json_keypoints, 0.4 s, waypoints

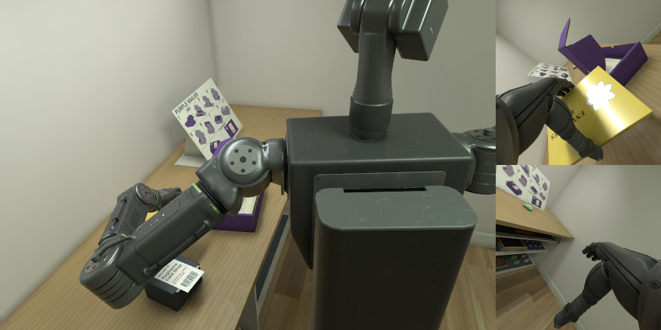R 457 -225 961, 41 7 -91, 90 16 42, 81, tips 13 -23 96, 17 101 96, 3 102 98, -11 102 95, -24 99 77. L 352 473 938, 24 -2 -97, -92 31 -24, 81, tips 13 21 97, 18 -100 98, 3 -100 100, -11 -100 97, -24 -92 83. Base. Camera -494 152 1629, 85 8 -53, 5 -100 -7
{"right": {"points": [407.9, -233.4, 1070.1, 412.1, -233.2, 940.0, 502.1, -217.1, 981.9], "thumb": [12.5, -22.8, 96.1], "index": [17.5, 100.9, 96.5], "middle": [3.0, 101.8, 98.1], "ring": [-10.9, 102.0, 94.6], "little": [-23.8, 98.8, 77.0]}, "left": {"points": [322.9, 474.6, 1054.9, 305.7, 488.3, 926.7, 398.3, 456.9, 950.3], "thumb": [13.3, 21.5, 97.0], "index": [17.9, -100.2, 98.0], "middle": [3.3, -100.2, 99.7], "ring": [-10.8, -100.2, 96.6], "little": [-23.6, -92.2, 82.8]}, "base": [0.0, 0.0, 0.000]}

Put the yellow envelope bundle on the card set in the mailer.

{"right": {"points": [407.5, -232.3, 1070.4, 411.8, -232.1, 940.4, 501.8, -216.0, 982.3], "thumb": [12.6, -23.7, 95.6], "index": [17.5, 101.8, 96.5], "middle": [3.0, 101.3, 97.6], "ring": [-10.7, 101.6, 95.0], "little": [-24.2, 98.4, 77.3]}, "left": {"points": [322.6, 475.7, 1054.1, 305.4, 489.4, 925.9, 398.0, 458.0, 949.6], "thumb": [9.9, 14.8, 99.1], "index": [17.9, -87.4, 103.3], "middle": [3.4, -91.4, 102.0], "ring": [-9.8, -92.2, 99.6], "little": [-23.7, -92.3, 83.0]}, "base": [1.4, -4.0, 0.010]}
